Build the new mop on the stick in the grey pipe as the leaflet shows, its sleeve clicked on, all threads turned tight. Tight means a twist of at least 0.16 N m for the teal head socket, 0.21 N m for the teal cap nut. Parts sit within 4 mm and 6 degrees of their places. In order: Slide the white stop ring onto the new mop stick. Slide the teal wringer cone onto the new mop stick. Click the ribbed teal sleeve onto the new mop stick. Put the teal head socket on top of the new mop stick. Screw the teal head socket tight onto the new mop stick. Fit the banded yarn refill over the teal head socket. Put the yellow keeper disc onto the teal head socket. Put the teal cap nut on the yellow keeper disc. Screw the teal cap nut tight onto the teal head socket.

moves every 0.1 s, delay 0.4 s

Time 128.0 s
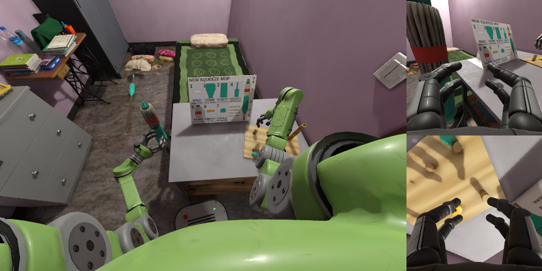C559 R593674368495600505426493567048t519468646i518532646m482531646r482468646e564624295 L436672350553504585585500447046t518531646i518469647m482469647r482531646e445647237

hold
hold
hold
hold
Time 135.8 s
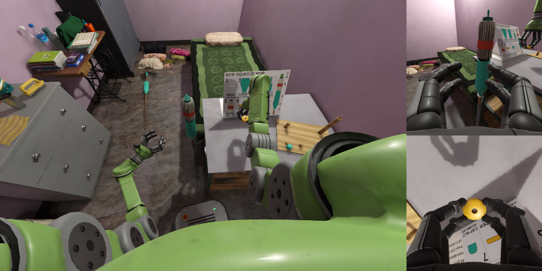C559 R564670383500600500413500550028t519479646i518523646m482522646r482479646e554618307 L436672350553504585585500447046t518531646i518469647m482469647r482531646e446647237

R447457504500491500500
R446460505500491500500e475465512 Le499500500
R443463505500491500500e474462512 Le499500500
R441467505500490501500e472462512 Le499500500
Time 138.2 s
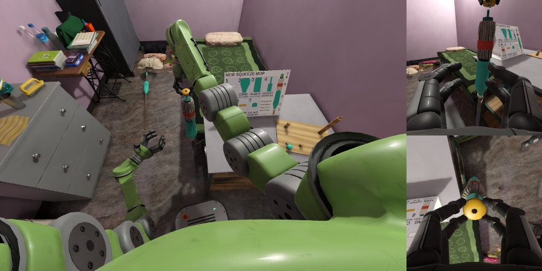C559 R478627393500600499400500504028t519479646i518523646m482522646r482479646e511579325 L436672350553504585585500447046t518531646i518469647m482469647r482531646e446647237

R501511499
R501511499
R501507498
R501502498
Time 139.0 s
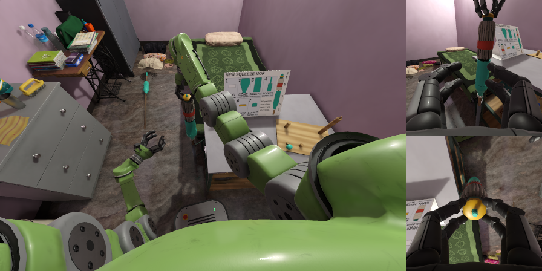C559 R478636393500600499400500504028t519479646i518523646m482522646r482479646e512586325 L436672350553504585585500447046t518531646i518469647m482469647r482531646e446647237

R501486499t500499500i500501500m500501500r500499500 L528478521499503502500t500514500i500486500m500486500r500514500
R504473499 L534473525498504502500t500517500i500483500m500483500r500517500
R516466495500500500500e508480499 L537470527498504502500t500515500i500484500m500484500r500516500e498498507
R531471490 L536472525498504502500e498498515
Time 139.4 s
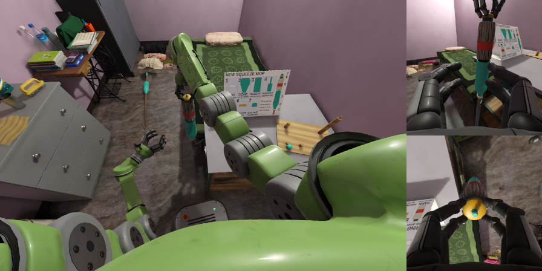C559 R478636393500600499400500504028t519479646i518523646m482522646r482478646e512586325 L437671351553504585585499447047t518531646i518469647m482469647r482531646e446647237

R546490485t500499500 L529478520498503501500e498498515
R557510483r500499500 L521483514499502501500e498498513
R562523481 L511491507499501501500e499498508
R561524482
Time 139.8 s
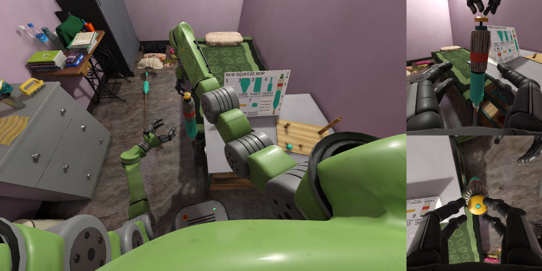C559 R482626392500600499400500504030t519478646i518524646m482524646r482477646e513581324 L452661362557508581582500442086t518551647i518450647m482450647r482550647e446646239

R560524481m500500501
R560524481
R561524481 L500500499
R561524482
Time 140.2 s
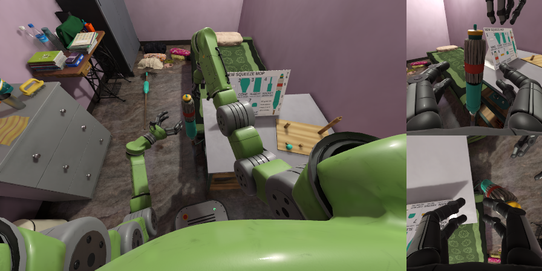C559 R503630385499600499400499504031t519477646i518524646m482523646r482477646e524588316 L458655367560511580580500440091t518554646i518446647m482446647r482553646e445646244

R561524482
R560524482
R560524481500499499500
R559523481
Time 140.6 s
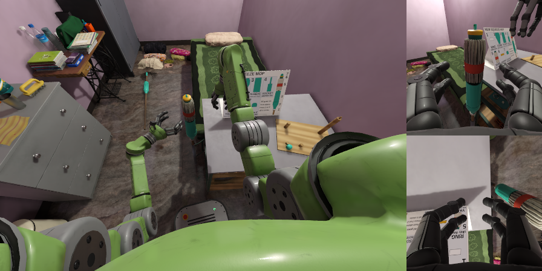C559 R528640378499600499400499504031t519477646i518524646m482524647r482477646e537597306 L459655368560511580580500440091t518554646i518446647m482446647r482553646e445646244

R559522482
R559522482e519510488
R559523482e518509490
R559523482e518508491
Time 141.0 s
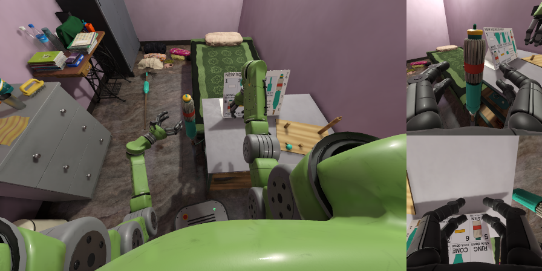C559 R552650371499600499400499503031t519477646i518524646m482524647r482477646e546605298 L458655368560511580580500440091t518554646i518446647m482446647r482553646e445646244

R559523482e519508493
R559522482
R559523482501500499500
R558522482
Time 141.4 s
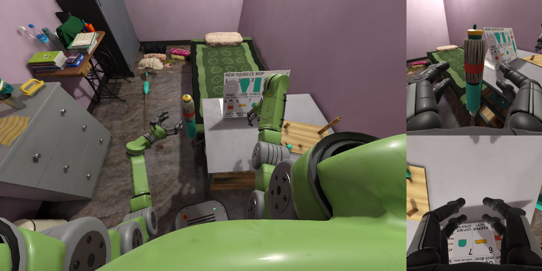C559 R576659364499600499400499503031t519477646i518524646m482524647r482477646e555609292 L458655368560511580580500440091t518554646i518446647m482446647r482553646e445645244

R558522482
R558522482
R557522482
R553520484
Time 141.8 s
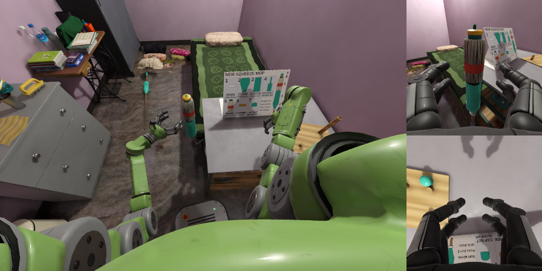C559 R601668357499600500400499503031t519477646i518524646m482524647r482477646e563612290 L458655368560511580580500440091t518554646i518446647m482446647r482553646e445646244

R542515487
R529509491
R514504495
hold
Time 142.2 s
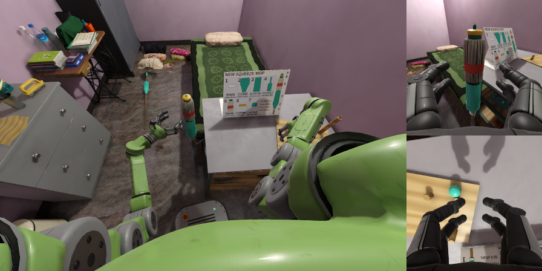C559 R624678350499600500400499503031t519477646i518524646m482524647r482477646e573614291 L458655368560511580580500440091t518554646i518446647m482446647r482553646e445646244

hold
hold
R500499499
hold
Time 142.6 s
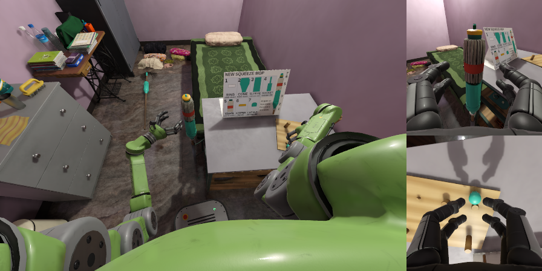C559 R635682347499600500400499503031t519477646i518524646m482524647r482477646e581613292 L458655368560511580580500440091t518554646i518446647m482446647r482553646e444646244

R499504498
R498513497
R497520496
R498522497
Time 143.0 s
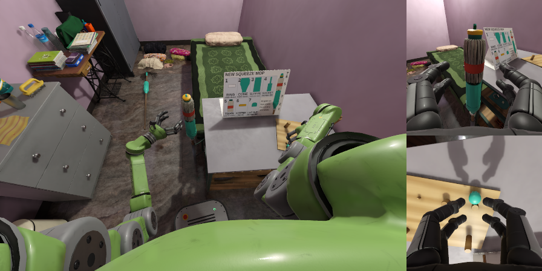C559 R635682347500600500400500503031t519477646i518524646m482524647r482477646e581613292 L458655368560511580580500440091t518554646i518446647m482446647r482553646e445646244

R499521498t500505500i500496500m500495499r500504500e502503501
R500519498m500495499
R500513499i500496500m500495500
Rt500505500i500496500m500496500r500504500
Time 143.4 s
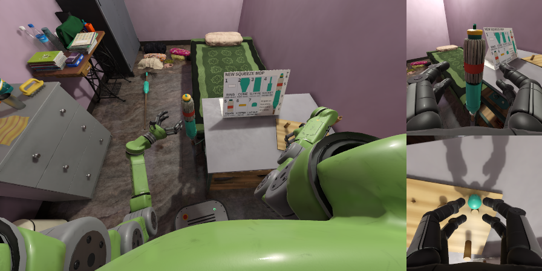C559 R634688347500600500400500503031t519477646i518524646m482524647r482477646e581615292 L458655368560511580580500440091t518554646i518446647m482446647r482553646e444646244

R499500499i500496500m500496500r500504500
Rt500505500i500496500m500496500
Rt500505500i500496500m500496500r500504500
Rt500505500i500496500m500496500r500504500
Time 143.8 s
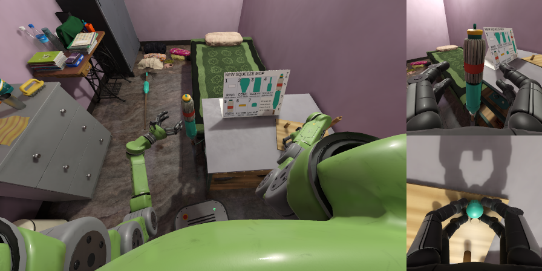C559 R634695346500600500400500503023t519481646i518520646m482519646r482480646e581617293 L458655368560511580580500440091t518554646i518446647m482446647r482553646e444646244

Rt500505500i500496500m500501500
Rt500501500i500499500m500498500r500501500
Rt500505498i500491497m500490497r500508497
Rt500509495i500484493m500482493r500515494
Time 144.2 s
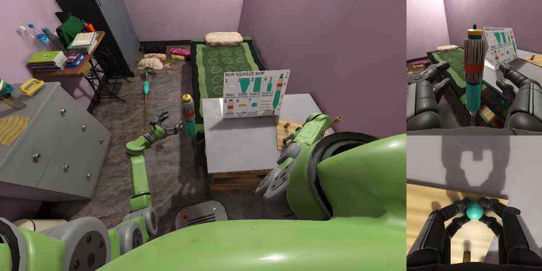C559 R634695346500600500400500503012t519487647i518516646m482516647r482484646e581617293 L458655368560511580580500440091t518554646i518446647m482446647r482553646e445646244

Rt500513493i500480490m500479490r500519491
Ri500486494m500481491
Rt499506497i500491496m500486494r500514494
Rt499501500i500496499m500490496r500511496
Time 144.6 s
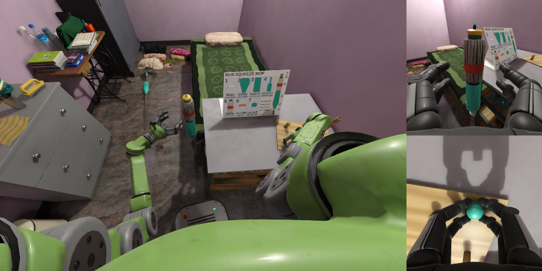C559 R634696346500600500400500503007t519490646i518513646m482514647r482486646e581617293 L458655368560511580580500440091t518554646i518446647m482446647r482553646e444646244

Ri500496498
hold
R499496499i500495498 L500499500
R499485499 L505499507
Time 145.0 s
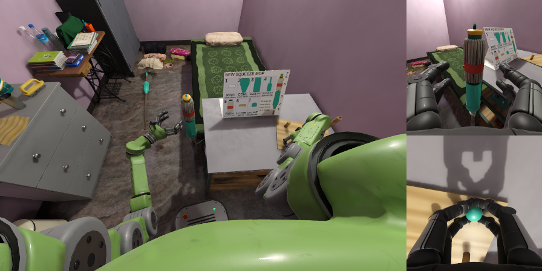C559 R634696346500600500400500503000t519496643i518506643m482512645r482487645e581617292 L458655368560511580580500440091t518554646i518446647m482446647r482553646e444646244

R495473500500498500500 L512499516
R481464504500488500500 L518499524
R464463509500476500500t499503498i500493497m500487495r500514494 L521499529
R450467513500467500500t499505498i500491496m500485494r500516493 L521499529
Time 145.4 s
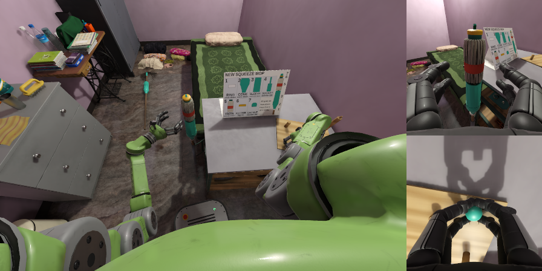C559 R634695346500600500400500503000t519495644i518506643m482512645r482487646e581617292 L458655368559511580580500440091t518554646i518446647m482446647r482553646e444646244

R443472515500462501500t499506497i500490495m500484492r500517492 L520499527500500500500
R441475516500460501500 L517499524
R440476516499459501500 L516500521
R440476516499459501500 L514500517
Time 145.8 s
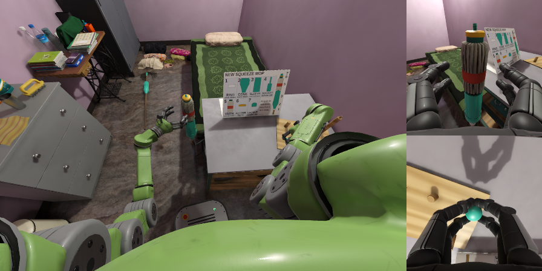C559 R625681349501600500402501481000t519495643i518506643m482512645r482487646e576615290 L466655379560511579580500440091t518554646i518446647m482446647r482553646e444644252

R440475516500459501500e478485501 L511499513t500493500i500502500m500502500r500497500e501496510
R440475516500459501500e479483502 L506499507t500491500i500504500m500504500r500495500e501495510
R440476515500459500500e481488504 Lt500493500i500505500r500495500e500496505
R440476515500460500500e482493507 Lt500499500i500505500m500504500r500495500
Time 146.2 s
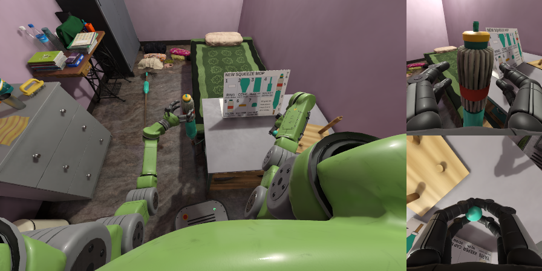C559 R601671356500600500427500432000t519496643i518506643m482511645r482487645e565612288 L474655389560510579580500440091t518554646i518446647m482446647r482553646e445640262

R440476515500460501500e483496510 Li500505500m500504500r500495500
R440475516500460501500 Lt500501500i500505500m500504500r500495500
R441475517500460501500 Lt500499500i500505500m500505500r500495500
R441475516500460501500e481486517 Lt500497500i500505500m500504500r500495500
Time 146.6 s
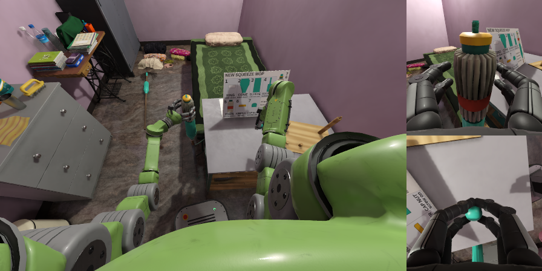C559 R581663362501600500469500405000t519496643i518506643m482511645r482487645e556608289 L476656392560511579580500440081t518546646i518449647m482449647r482550646e445639265

R441475516500460501500 Lt500497500i500505500m500505500r500495500
R441476515500460500500 Lt500496500i500505500m500505500r500499500
R441475515500460500500 Lt500495500i500500499m500505500
R441475515500460501500 Lt500495500i500499500m500500499
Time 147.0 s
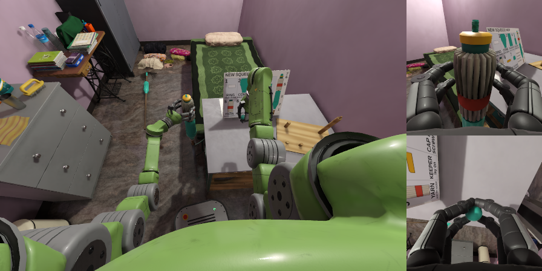C559 R553652370500600500532500405000t519496643i518506643m482511645r482487645e548603293 L476656392560511580580500440075t518547647i518456647m482454647r482544646e446639265

R441475516501460501500e475480523 Lt500492499i500512499m500511499r500487499
R442475516501460501500e473485525 L500502499t500477496i500536492m500535492r500464492e499497503
R442476515501460501500e471484526 L500506499t500463489i500555479m500554479r500447480e499497504
R441475516501460501500e469481527 L500509499t500459486i500558474m500557475r500443475e499497504
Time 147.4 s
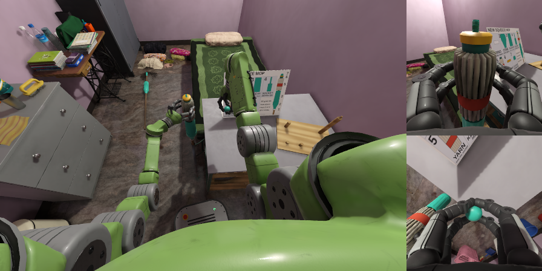C559 R532643376501600500573499432000t519496643i518506643m482511645r482487645e540595300 L476655392560511580580500440070t518543647i518458647m482458647r482544646e446639265

R442477516500460501500e468480526 L499511498
R444476516501461501500e468476525 L499512498
R448479515501464501500e469476523
R458483513501471501500e475479518 Li500556475r500444476e500498501
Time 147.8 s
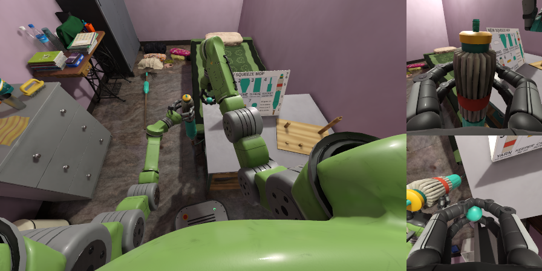C559 R508634383500600500598500483000t519496643i518506643m482511645r482487645e529588310 L476656392560510580580500440065t519541646i518459647m482460646r482541646e446639266

R470488510500480501500
R485494506501490501500
R496499502
Rt499503498i500493496m500487494r500514494
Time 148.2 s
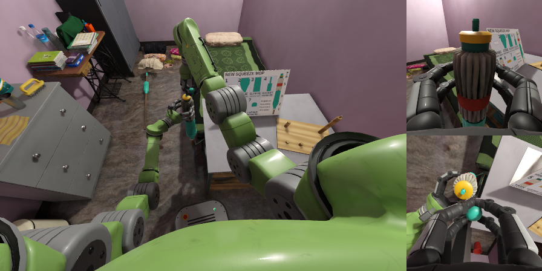C559 R483622390500600500591500542000t519496643i518506643m482511645r482487645e516577321 L476655393560509580580501440065t519540646i518460646m482460646r482541646e446638267

R501499501500500500500t499501500i500496498m500490496r500511496
hold
Rt499502499
Rr500512495
